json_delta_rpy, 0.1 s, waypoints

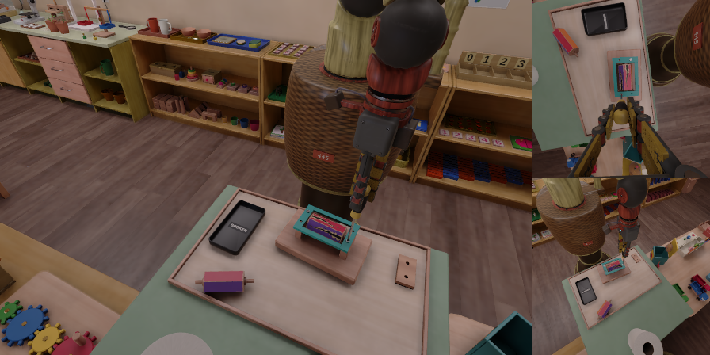R 425 139 933, 0 -1 -100, -100 8 0, 24. Camera 853 170 1312, -67 -36 -65, -47 88 0

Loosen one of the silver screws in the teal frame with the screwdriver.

{"arm": {"position": {"x": -1.1, "y": 0.1, "z": -1.2}, "rotation": {"roll": 0.0, "pitch": 0.1, "yaw": 32.0}, "grip": 0.11}}
